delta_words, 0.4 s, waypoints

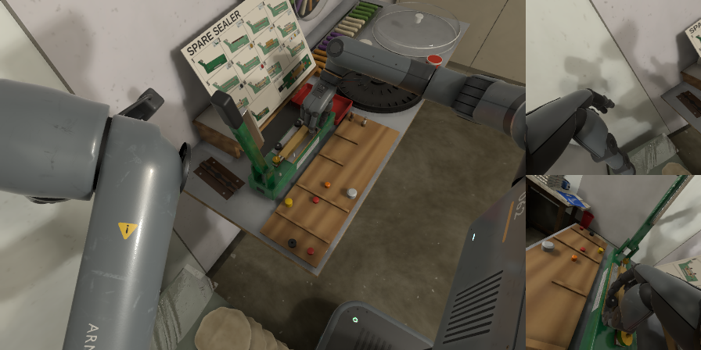R 114 726 659, -3 100 -5, -72 -6 -69, 16, tips 17 25 124, 26 71 125, 6 44 75, -13 40 67. L -242 347 208, 0 100 0, 85 0 -53, 96, tips 17 13 122, 29 -106 123, 6 -107 125, -18 -107 121. Base. Camera 1660, -6 83 56, 100 7 0

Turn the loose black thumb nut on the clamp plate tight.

R left 16 near 14 tipaway 0 close 1t500499500i500498500m500500500r500500500 L left 3 down 1 away 1 tipaway 0 B500500500
